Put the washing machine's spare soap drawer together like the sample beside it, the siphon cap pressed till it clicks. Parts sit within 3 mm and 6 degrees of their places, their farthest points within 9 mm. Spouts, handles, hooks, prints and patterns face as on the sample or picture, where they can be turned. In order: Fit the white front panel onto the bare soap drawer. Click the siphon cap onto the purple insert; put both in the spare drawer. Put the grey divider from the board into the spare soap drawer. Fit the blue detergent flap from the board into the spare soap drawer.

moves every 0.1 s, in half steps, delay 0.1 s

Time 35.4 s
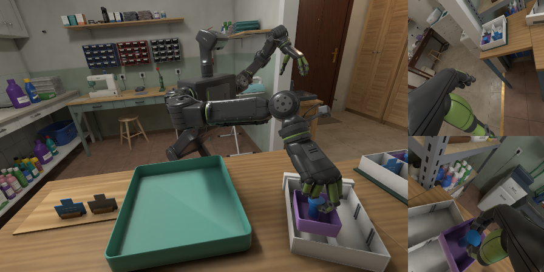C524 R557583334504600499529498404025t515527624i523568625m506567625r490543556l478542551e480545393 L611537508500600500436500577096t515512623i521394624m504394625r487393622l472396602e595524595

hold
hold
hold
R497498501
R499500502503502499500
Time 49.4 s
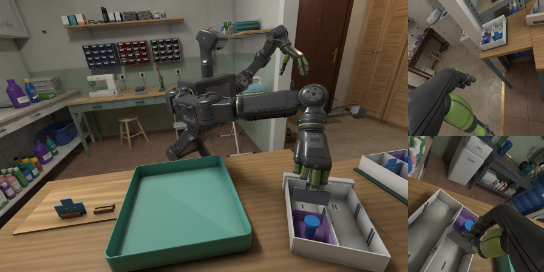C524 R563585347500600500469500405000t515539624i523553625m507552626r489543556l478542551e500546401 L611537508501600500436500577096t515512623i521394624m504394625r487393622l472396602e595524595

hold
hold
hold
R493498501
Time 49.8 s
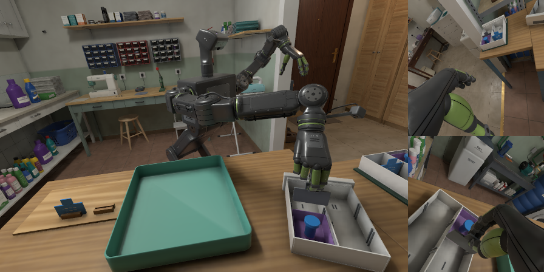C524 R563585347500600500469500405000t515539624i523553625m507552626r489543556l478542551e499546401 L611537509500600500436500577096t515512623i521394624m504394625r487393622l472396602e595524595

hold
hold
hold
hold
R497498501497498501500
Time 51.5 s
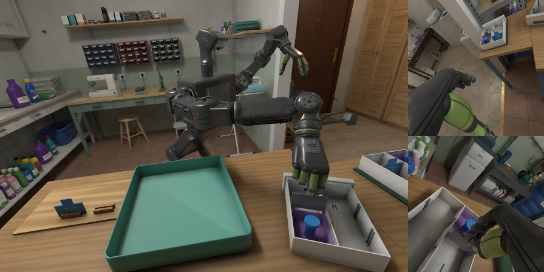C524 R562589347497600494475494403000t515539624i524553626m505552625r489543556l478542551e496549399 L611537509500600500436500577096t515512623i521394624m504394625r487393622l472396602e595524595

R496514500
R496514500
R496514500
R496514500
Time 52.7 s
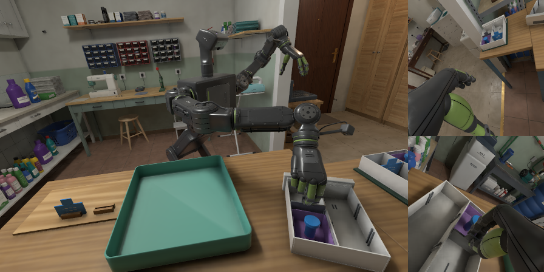C524 R562597347497600495476494403000t515539624i524553626m505552625r489543556l478542551e496552399 L611537509500600500436500577096t515512623i521394624m504394625r487393622l472396602e595524595

R496514500
R496514498
R496512498
R496510500
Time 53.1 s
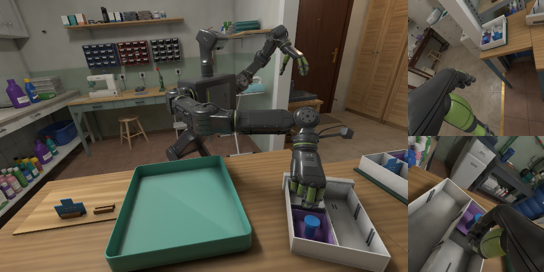C524 R562599347497600495476494403000t515539624i524553626m505552625r489543556l478542551e496553399 L611537509500600500436500577096t515512623i521394624m504394625r487393622l472396602e595524595

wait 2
R496504500t500509497i499496498m500495497
R496502500t500502500i500499500m500499500
R496500500t500498500i500502500m500502500
R497494501t500497500i500504500m500504500
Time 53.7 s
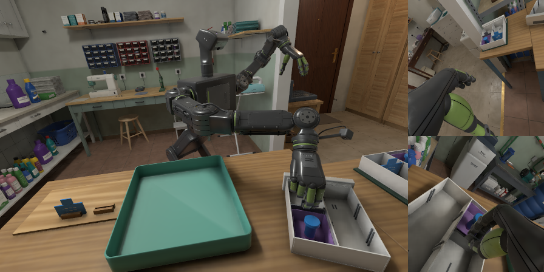C524 R562599347497600494476494403000t515538624i524554626m505552625r489543556l478542551e496553399 L611537509500600500436500577096t515512623i521394624m504394625r487393622l472396602e595524595

R498480499t500492500i501511501m500509500r500499501l500499501
R492464499t500491500i500509500m500509500r500499502l500500503
R466454499500494500500t500496500m501507500r500500505l500499504
R435454495502486501500i499501499m501503500r500499504l501497504
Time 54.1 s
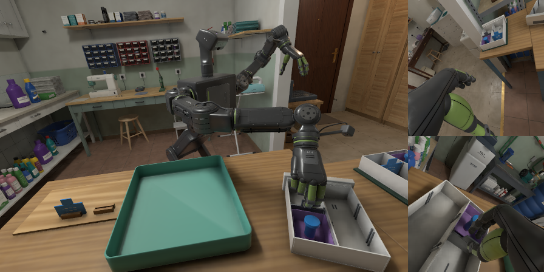C524 R561595347497600495475494403016t515531624i524563626m505561625r490542557l478541552e495551398 L611537508500600500436500577096t515512623i521394624m504394625r487393622l472396602e595524595

R411464489503480499500r500499507l501498505
R401478489503478499500
R397486492503478499500r500500504
R399490493503476499500l501500501
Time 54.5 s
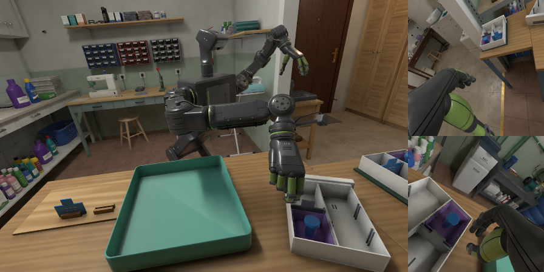C524 R544588345497600495489495401018t515530624i523563625m506563625r490541564l478539558e473549392 L610537508500600500436500577096t515512623i521394624m504394625r487393622l472396602e595524595

R400494491503476499500l501500501
R398496490504478500500
R397496492502478501500
R397498492502476501500
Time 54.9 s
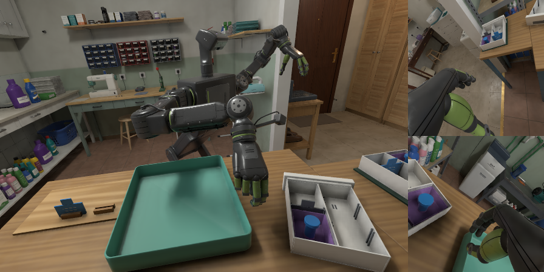C524 R522587343499600497507497400018t515530624i523563625m506563625r490541566l479539559e447549392 L610537508500600500436500577096t515512623i521394624m504394625r487393622l472396602e595524595

R398502490503476499500
R398502490503478499500
R400502491503478499500
R402504492502476501500
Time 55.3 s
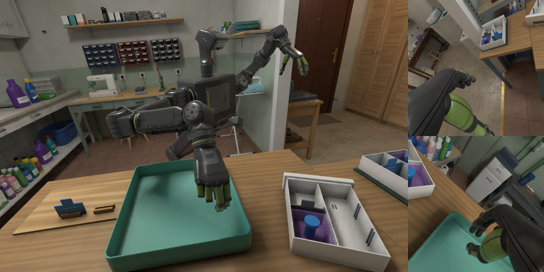C524 R499587341499600498524499403018t515530624i523563625m506563625r490541566l479539559e425551400 L610537508500600500436500577096t515512623i521394624m504394625r487393622l472396602e595524595

R404506491502476501500
R411508491503480499500
R431510493502486501500
R457508495502490501500
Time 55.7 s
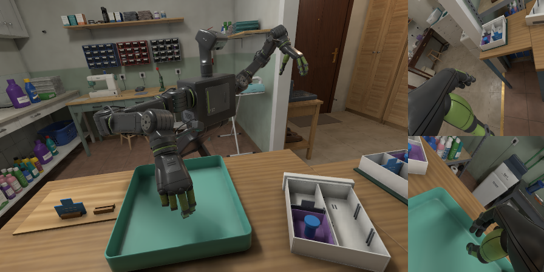C524 R478589340500600500540500409018t515530624i523563625m506563625r490541566l479539559e410552410 L610537509501600500436500577096t515512623i521394624m504394625r487393622l472396602e595524595

R481506499
hold
hold
hold
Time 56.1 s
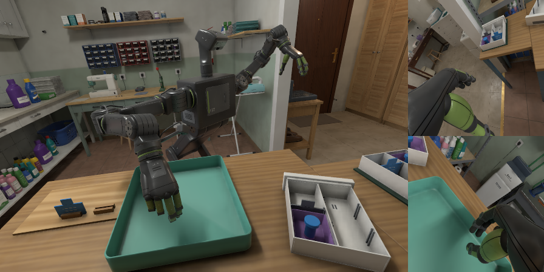C524 R472591339500600501545501411018t515530624i523563625m506563625r490541566l479539559e406552413 L610537508501600500436500577096t515512623i521394624m504394625r487393622l472396602e595524595

hold
R500498500
R502498501
R503498499
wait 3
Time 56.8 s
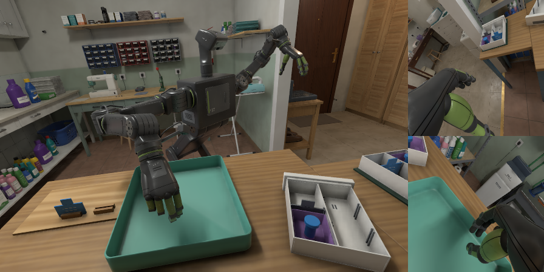C524 R472590339500600501544501410018t515530624i523563625m506563625r490541566l479539559e407552413 L610537508501600500436500577096t515512623i521394624m504394625r487393622l472396602e595524595

B498498496
B494492484
B487483466
B480476451
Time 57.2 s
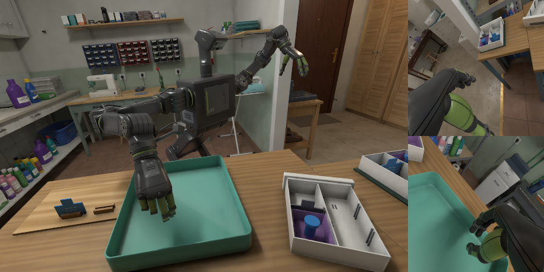C524 R465590340499600501541501409018t515530624i523564625m506563625r490541566l479539559e403552414 L608537505500600500438500579096t515512623i521394624m504394625r487393622l472396602e595524593

B475471441
B473469436
B474469436
B477472442
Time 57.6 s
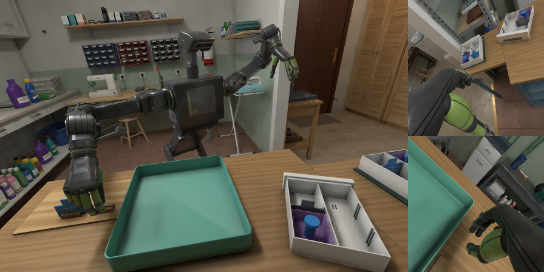C524 R415591350500600501524501403018t515530624i523564625m506563625r490541566l479539559e372552433 L586537485501600500454500589096t515512623i521394624m504394625r487393622l472396602e592524576

B481477453
B487485468
B494494486
hold
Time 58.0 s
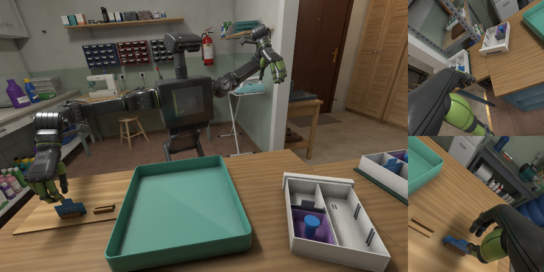C524 R383591362501600501511501401018t515530624i523563625m506563625r490541566l479539559e348552452 L570536475501600500465500594096t515512623i521394624m504394625r487393622l472396602e587524562

hold
hold
hold
hold
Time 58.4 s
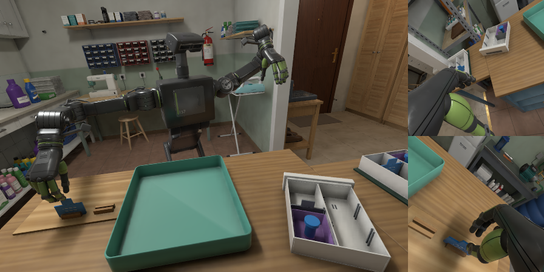C524 R385590361500600501512501401018t515530624i523564625m506563625r490541566l479539559e348552453 L572537475500600500465500594096t515512623i521394624m504394625r487393622l472396602e587524561

hold
hold
hold
R500512504
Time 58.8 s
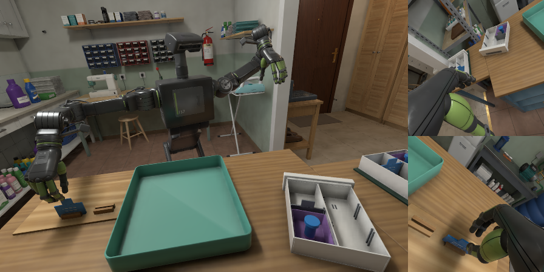C524 R384591362500600501512501401018t515530624i523564625m506563625r490541566l479539559e347552453 L571537475501600500465500594096t515512623i521394624m504394625r487393622l472396602e586524561

R499526508498500499500
R498532506
R499532502
R502520501
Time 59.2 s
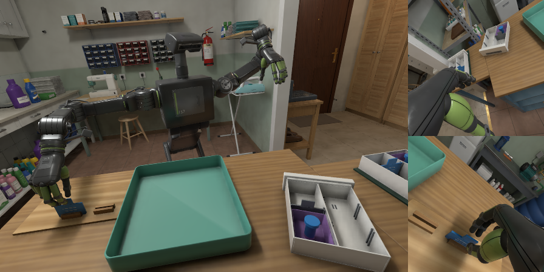C524 R383596363500600500512500401018t515530624i523564625m506563625r490541566l479539559e346552455 L571537475501600500465500594096t515512623i521394624m504394625r487393622l472396602e587524561

hold
hold
hold
Rt500505500i501495500m500495500
hold
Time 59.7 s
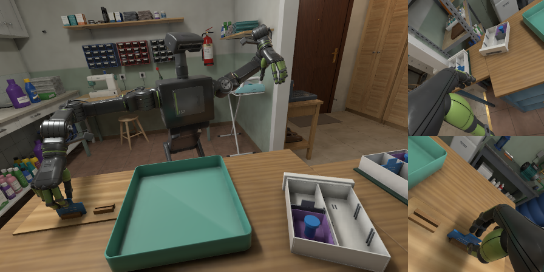C524 R384598363500600500512500401018t515530624i523563625m506563625r490541566l479539559e346552455 L571537475501600500465500594096t515512623i521394624m504394625r487393622l472396602e586524561

R501498498t500505500i500495500m500495500
Rt500504500i500495500m500495500
Rt500504500i500495500m500495500
Rt500504500i500495500m500495500
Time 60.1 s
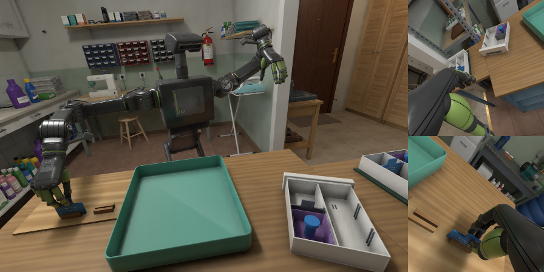C524 R384598363500600500512500401005t515537624i524557626m506556625r490541566l479539559e346552455 L571537475501600500465500594096t515512623i521394624m504394625r487393622l472396602e586524561

Rt500505500i500495500m500495500
Rt500504499i499498499m500498499
Rt501511496i498496498m500496497r500500498l500500498
Rt502517492i498493496m499494495r500500497
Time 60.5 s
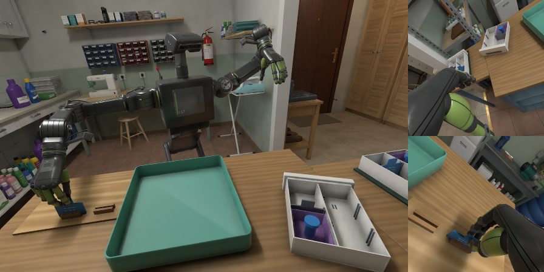C524 R384598363500600500512500401001t515538625i524554626m506554626r490541566l479539559e346552455 L571537475501600500465500594096t515512623i521394624m504394625r487393622l472396602e587524561

R500490500t502517493m499493496l501500497
R502472501i498491497m499491496r500500497
R509454493499504502500r500500497l501501497
R523440481500514500500
